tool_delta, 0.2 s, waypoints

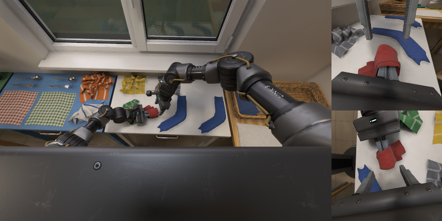R -44 724 366, -29 95 -9, -28 0 96, 70. L -82 783 358, 87 43 25, 17 22 -96, 4. Base. Head 0 64. Camera 1604, 0 90 44, 100 0 0

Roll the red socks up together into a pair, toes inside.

R500501500500500500500 L497499501500499500501 B500500500
